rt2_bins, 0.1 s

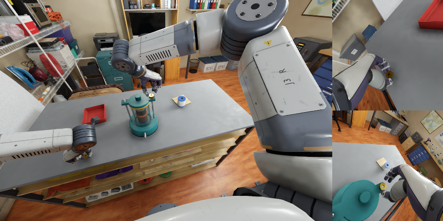R 582 -67 248, 0 0 -100, 58 -82 0, 31, tips 15 24 124, 24 70 125, 6 70 125, -10 40 66, -22 39 60. L 448 300 30, 0 0 -100, -26 -97 0, 17, tips 14 -30 124, 23 -63 125, 6 -62 125, -10 -43 56, -22 -42 51. Base. Camera 128 -22 570, 68 -18 -71, -26 -97 0

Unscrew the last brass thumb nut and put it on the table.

0 128 128 125 128 128 128 171 128 128 128 128 128 128 128 128 128 128 128 128 128 128 128 128 128 126 128 128 128 249 128 128 128 128 128 128 128 128 128 128 128 128 128 128 128 128 128 128
